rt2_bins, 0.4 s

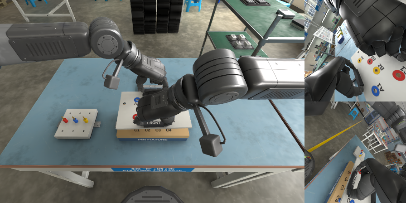R 334 -2 935, 20 0 -98, 0 100 0, 38, tips 15 9 124, 15 78 125, 7 45 63, -10 43 56, -22 41 51. L 466 -2 935, 21 0 -98, 0 100 0, 36, tips 16 -12 124, 15 -82 126, 6 -45 63, -10 -43 56, -22 -42 51. Base. Head 0 44. Camera 142 0 1281, 62 0 -79, 0 -100 0

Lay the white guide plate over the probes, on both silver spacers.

0 128 128 122 128 128 128 194 128 128 128 128 128 128 128 128 128 128 128 128 128 128 128 128 128 122 128 128 128 200 128 128 128 128 128 128 128 128 128 128 128 128 128 128 128 128 128 128 128 128
